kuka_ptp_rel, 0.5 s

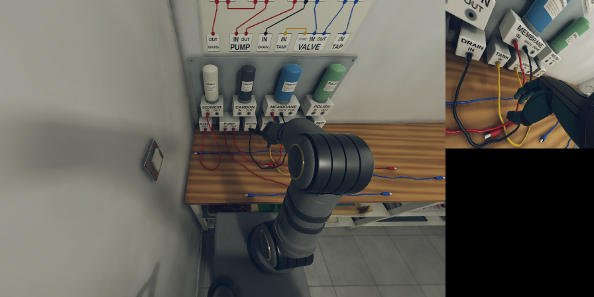R joints -7 10 -11 124 122 -25 -87, 481 -82 974, 6 1 -100, 71 -71 4, 26, tips 13 20 105, 20 59 105, 5 58 105. Torso joints 574. Base. Head 0 52. Camera 15 159 1539, 61 0 -79, 0 -100 0

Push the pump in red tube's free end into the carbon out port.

PTP_REL {A1 7.30, A2 0.16, A3 -8.92, A4 6.69, A5 -45.68, A6 14.67, A7 20.83}
